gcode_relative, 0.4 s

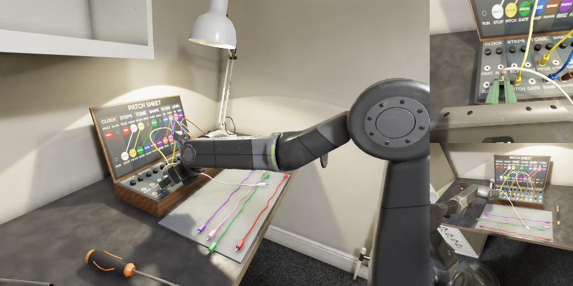R 665 203 822, 65 35 -68, 47 -88 0, 10. Camera 66 427 1183, 78 -52 -33, -54 -84 5

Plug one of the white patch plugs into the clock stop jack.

G91 G1 X-0.2 Y0.8 Z-8.7 A-0.1 B0.3 C0.0 S0.0
